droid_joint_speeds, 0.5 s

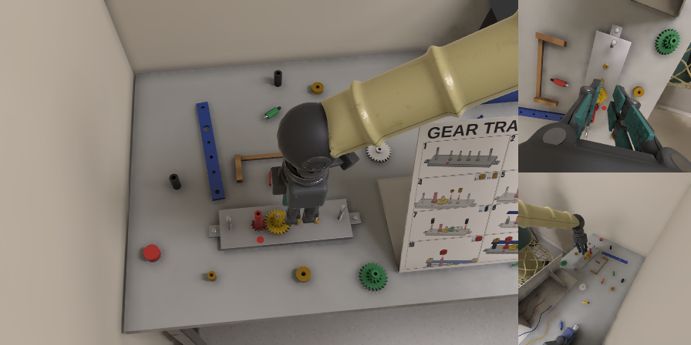R joints 118 14 55 105 -67 -58 1, 665 77 106, 1 0 -100, -97 26 -1, 23. Torso joints 605. Camera 392 236 829, 44 -14 -89, -34 -94 -2

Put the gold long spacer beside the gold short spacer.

[-0.05, -0.35, 0.14, -0.22, 0.10, -0.06, 0.16, 0.74, 0.000]
